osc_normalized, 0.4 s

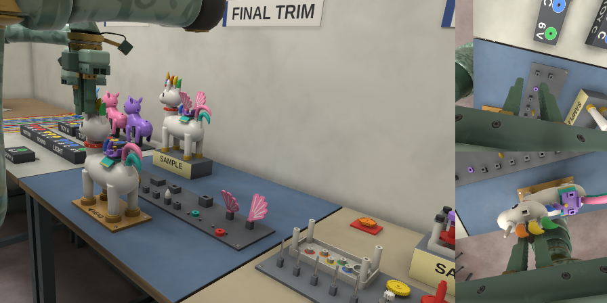R 352 49 231, 0 0 -100, -5 -100 0, 12. L 482 289 181, 0 0 -100, 100 -7 0, 25. Base. Camera -50 -652 355, 77 59 -25, 62 -78 8

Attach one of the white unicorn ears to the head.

[-0.001, -0.003, 0.008, -0.001, 0.004, 0.000, 0.52, 0.000, 0.000, 0.000, 0.000, 0.000, 0.000, 0.54, 0.000, 0.000, 0.000]
